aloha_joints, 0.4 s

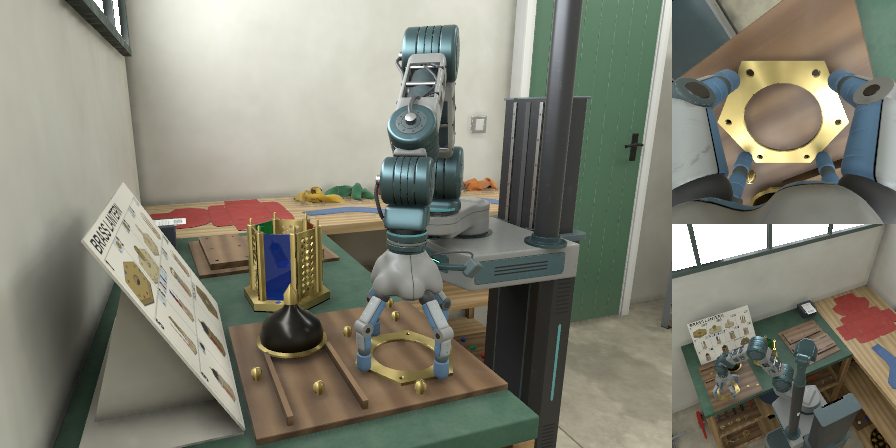R joints -38 -17 24 115 0 41 39, 393 393 29, -1 0 -100, 96 28 0, 136, tips 0 -78 157, 77 0 157, 0 78 157, -78 0 157. Torso joints 586. Base. Camera 693 1013 394, -28 -93 -24, -96 30 -1
[-0.665, -0.290, 0.416, 2.007, -0.007, 0.720, 0.679, 0.85, 0.000, -0.078, 0.157, 0.077, 0.000, 0.157, 0.000, 0.078, 0.157, -0.078, 0.000, 0.157, 0.586, 0.000, 0.000, 0.000]

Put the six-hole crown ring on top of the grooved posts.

[-0.665, -0.290, 0.424, 2.008, -0.009, 0.712, 0.679, 0.68, 0.000, -0.066, 0.157, 0.064, 0.000, 0.157, 0.000, 0.065, 0.157, -0.065, 0.000, 0.157, 0.585, 0.000, 0.000, 0.000]
